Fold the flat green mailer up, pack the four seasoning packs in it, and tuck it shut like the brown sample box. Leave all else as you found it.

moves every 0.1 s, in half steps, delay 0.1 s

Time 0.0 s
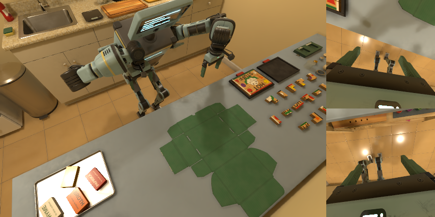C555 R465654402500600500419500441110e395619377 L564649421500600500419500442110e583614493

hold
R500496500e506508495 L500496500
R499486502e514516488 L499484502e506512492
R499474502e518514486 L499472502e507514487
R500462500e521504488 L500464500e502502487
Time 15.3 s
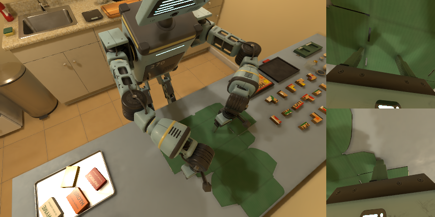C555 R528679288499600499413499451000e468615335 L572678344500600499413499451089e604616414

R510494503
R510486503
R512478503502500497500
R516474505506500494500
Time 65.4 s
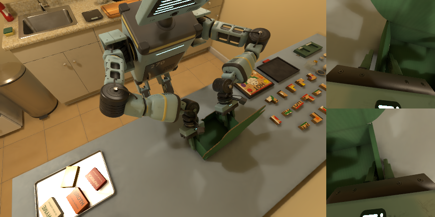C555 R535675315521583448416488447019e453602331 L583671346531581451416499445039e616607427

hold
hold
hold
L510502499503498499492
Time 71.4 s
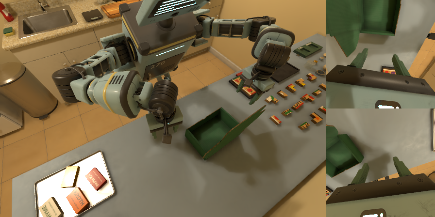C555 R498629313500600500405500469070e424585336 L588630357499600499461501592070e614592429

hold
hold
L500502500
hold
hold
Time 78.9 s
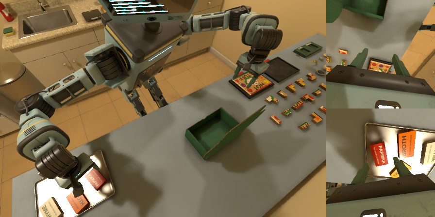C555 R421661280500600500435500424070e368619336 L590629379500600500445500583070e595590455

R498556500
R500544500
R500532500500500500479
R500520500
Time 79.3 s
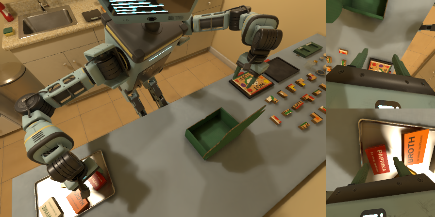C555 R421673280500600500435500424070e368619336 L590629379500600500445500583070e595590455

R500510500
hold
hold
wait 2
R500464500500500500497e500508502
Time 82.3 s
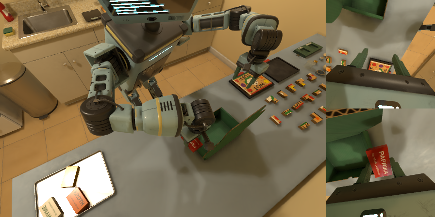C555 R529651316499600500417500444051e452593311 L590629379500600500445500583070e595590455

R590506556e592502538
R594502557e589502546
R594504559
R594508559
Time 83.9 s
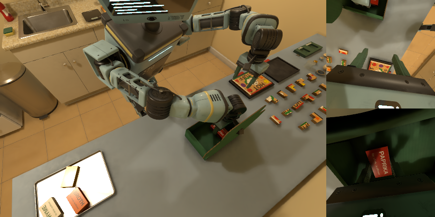C555 R568676340500600500417500444051e493608333 L590629379500600500445500583070e595590455

hold
hold
R500482500
R500450502
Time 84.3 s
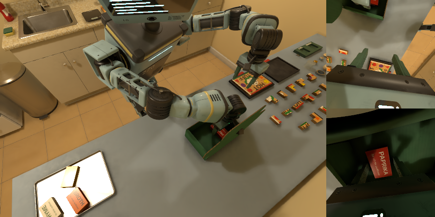C555 R568676340500600500417500444070e493608333 L590629379500600500445500583070e595590455

R498420502e492450499
R494402502
R477412490502502500500
R446442470
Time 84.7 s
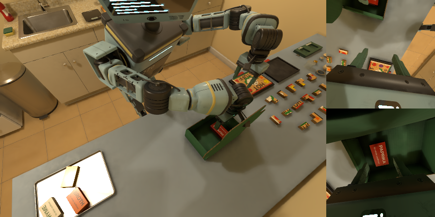C555 R567658340500600500417500444070e491599333 L590629379500600500445500583070e595590455

R421468453
R411486446e414480442
R407494446e407486446
R407498446e407494452
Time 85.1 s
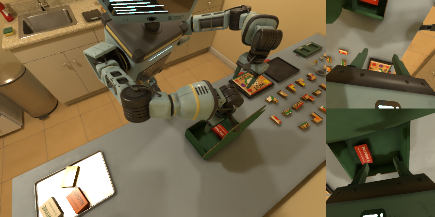C555 R550652329500600500417500444070e476593322 L590629379500600500445500583070e595590455

R410498444e409496460
R410496444e410496468
R408496444
R407498446
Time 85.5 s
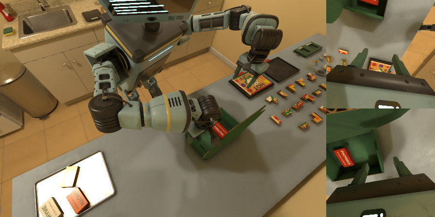C555 R530651317500600500417500444070e455592312 L590629379500600500445500583070e595590455

R409494446
R408498446500498502500e410506490
R407498448e410506496
R407498450500498500500e412512500
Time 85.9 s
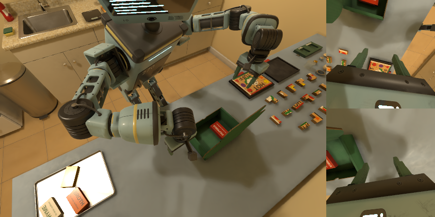C555 R509650305500600500417500444070e434594308 L590629379500600500445500583070e595590455

R403502451500496500500e414518504
R403498453500494500500e415514510
R401500455500494502500
R401500457500494502500
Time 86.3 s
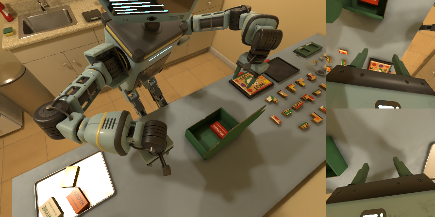C555 R488650294501600500419501441070e414597309 L590629379500600500445500583070e595590455

R403500459500494500500
R403500459500492500500
R403500459500492502500
R401500459500494502500
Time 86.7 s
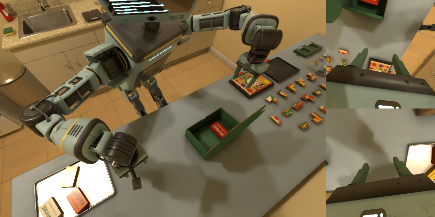C555 R466650285501600500423501436070e397603314 L590629379500600500445500583070e595590455

R401500459500494500500
R401500459500494500500
R403500457500494502500
R403500457500492502500
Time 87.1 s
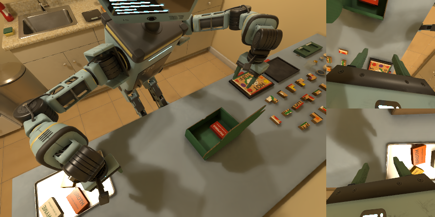C555 R444650276501600500426501433070e384608321 L590629379500600500445500583070e595590455

R401502459498492502500
R399500459498494500500
R401502459500494500500
R403508459500492502500
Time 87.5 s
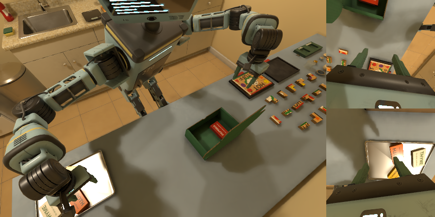C555 R422650266501600500430501429070e377612326 L590629379500600500445500583070e595590455

R420524466500494502500
R453542479e491512509
R479544491498498502500e496514506
R490526495
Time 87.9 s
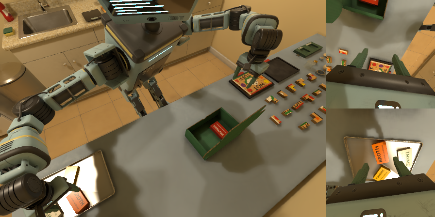C555 R408657260500600501432501427070e375613329 L590629379500600500445500583070e595590455

R498508498
R500502500
hold
hold
hold
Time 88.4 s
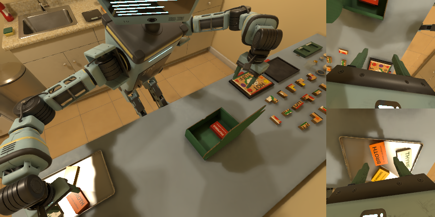C555 R407659260500600500433500426070e374614329 L590629379500600500445500583070e595590455

R500526500
R500552502
R500562502
R500556500
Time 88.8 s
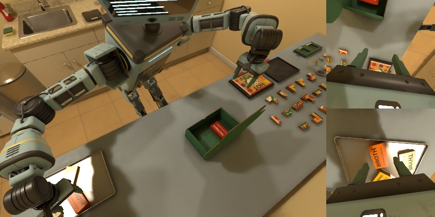C555 R407666260500600500433500426070e374615330 L590629379500600500445500583070e595590455

R500544500
R500532500500500500479
R500520500
R500510500
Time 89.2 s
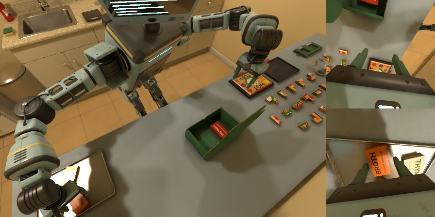C555 R407675260500600500433500426064e374615329 L590629379500600500445500583070e595590455

hold
R500502500
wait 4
R500464500500500500497
R502426500
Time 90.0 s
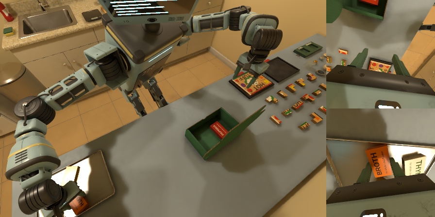C555 R407675260500600500433500426051e374615329 L590629379500600500445500583070e595590455

R510404503
R523402510
R553422522502504500500
R580450532502506500500
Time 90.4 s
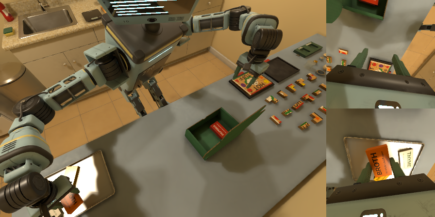C555 R411655262500600500432500426051e374614329 L590629379500600500445500583070e595590455

R594476538500506500500
R599492541500508500500
R601500541500508498500
R601502543502506498500
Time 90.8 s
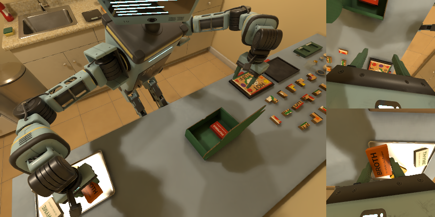C555 R432650270500600500428499430051e378612325 L590629379500600500445500583070e595590455

R599500543502506500500
R603500543500508500500e544480471 Le498500500
R601500541500508498500
R599498541500508498500
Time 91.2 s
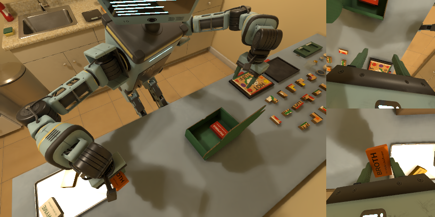C555 R454650280500600500425499434051e387609319 L590629379500600500445500583070e595590455

R599502543500506500500
R601500543500506500500
R601500541502508498500e574478475
R601498541500508498500e580474477
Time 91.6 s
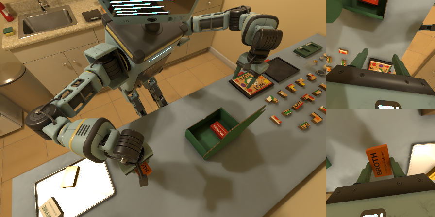C555 R476650289500600500421500439051e401606312 L590629379500600500445500583070e595590455

R601498543500506500500
R599502545500506500500
R599500545
R597502549500504498500e591488494
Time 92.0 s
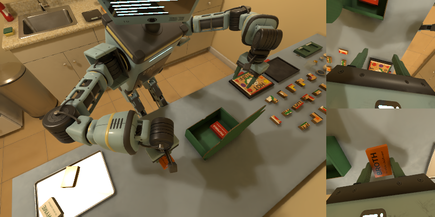C555 R498650299500600500418500443051e419601308 L590629379500600500445500583070e595590455

R595502551e590488500
R595504553e592486506
R593504552500500500500
R594502555
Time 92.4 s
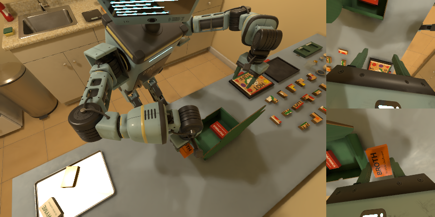C555 R519651310500600500417500444051e439599308 L590629379500600500445500583070e595591455

R594506557
R594506555
R593510554e592498534
R585522550
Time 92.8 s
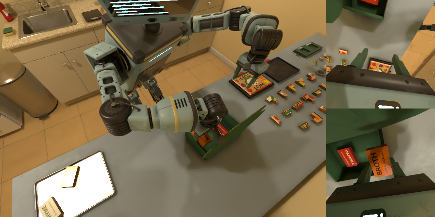C555 R540652323499600500417500444051e461599313 L590629379500600500445500583070e595590455

R558554530
R527584510
R508588499
R502572498e506532500
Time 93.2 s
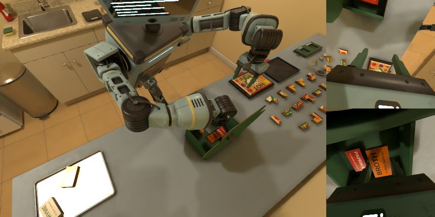C555 R551666328499600500417500444051e474604318 L590629379500600500445500583070e595591455

R500552500
R500534500
R498518500
hold
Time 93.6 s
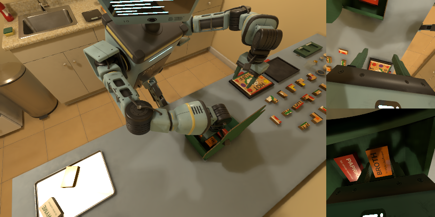C555 R551676328500600500417500444051e475610319 L590629379500600500445500583070e595590455

hold
R500502500500500500519
hold
hold
hold
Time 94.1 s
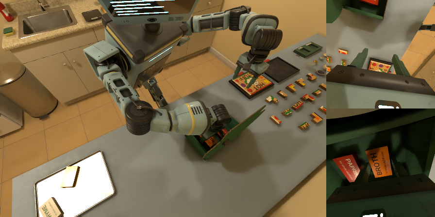C555 R551676328500600500417500444067e475611318 L590629379500600500445500583070e595590455

R500480500
R500448500
R498420500
R496404502e492448501
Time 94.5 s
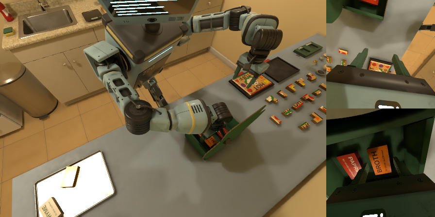C555 R551671328500600500417500444070e475608318 L590629379500600500445500583070e595590455

R476412492e472452492
R446440472e445468476
R421468454e422482465
R409486446e410494464
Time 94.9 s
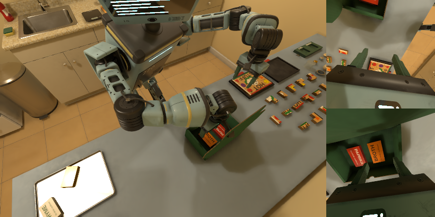C555 R545654326500600500417500444070e468599316 L590629379500600500445500583070e595590455

R407492446e406500470
R407496446e405500475
R405496447
R405494447500502500500
